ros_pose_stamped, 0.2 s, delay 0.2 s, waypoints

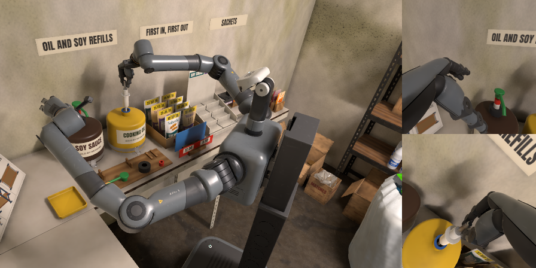R 697 -77 338, 3 0 -100, 95 -30 3, 0, tips 17 33 124, 24 54 125, 6 44 66, -13 43 59. L 688 276 365, 37 -67 -65, -92 -17 -35, 96, tips 17 13 122, 29 -106 123, 6 -107 125, -18 -107 121. Base. Camera -117 908 957, 31 -76 -57, -89 -45 11
right_pose: {position: {x: 0.6974, y: -0.0773, z: 0.3376}, orientation: {x: 0.805, y: 0.593, z: 0.014, w: 0.008}}
right_gripper: {position: 0.0000}
right_thumb: {thumb_x: 0.0167, thumb_y: 0.0330, thumb_z: 0.1235}
right_index: {index_x: 0.0241, index_y: 0.0538, index_z: 0.1251}
right_middle: {middle_x: 0.0056, middle_y: 0.0440, middle_z: 0.0659}
right_ring: {ring_x: -0.0135, ring_y: 0.0425, ring_z: 0.0585}
left_pose: {position: {x: 0.6878, y: 0.2760, z: 0.3646}, orientation: {x: 0.650, y: -0.633, z: 0.401, w: 0.121}}
left_gripper: {position: 0.0960}
left_thumb: {thumb_x: 0.0169, thumb_y: 0.0126, thumb_z: 0.1220}
left_index: {index_x: 0.0291, index_y: -0.1060, index_z: 0.1235}
left_middle: {middle_x: 0.0056, middle_y: -0.1069, middle_z: 0.1246}
left_ring: {ring_x: -0.0180, ring_y: -0.1070, ring_z: 0.1210}
base: {forward: 0.0000, left: 0.0000, turn_left: 0.000}

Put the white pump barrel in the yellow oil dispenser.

right_pose: {position: {x: 0.6974, y: -0.0773, z: 0.3296}, orientation: {x: 0.805, y: 0.593, z: 0.014, w: 0.007}}
right_thumb: {thumb_x: 0.0188, thumb_y: 0.0398, thumb_z: 0.1217}
right_index: {index_x: 0.0236, index_y: 0.0465, index_z: 0.1223}
right_middle: {middle_x: 0.0056, middle_y: 0.0440, middle_z: 0.0661}
right_ring: {ring_x: -0.0133, ring_y: 0.0417, ring_z: 0.0590}
left_pose: {position: {x: 0.6871, y: 0.2762, z: 0.3644}, orientation: {x: 0.652, y: -0.631, z: 0.403, w: 0.121}}
base: {forward: 0.0002, left: 0.0000, turn_left: 0.000}
